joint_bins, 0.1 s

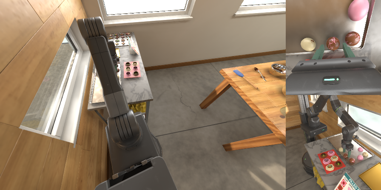R joints 0 62 58 0 60 -77, 706 -71 41, 0 0 -100, 97 -23 0, 62. Torso joints 462. Base. Camera -101 -27 692, 52 -21 -83, -37 -93 0

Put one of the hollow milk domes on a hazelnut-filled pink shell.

128 130 128 128 126 128 143 128 128 128 128
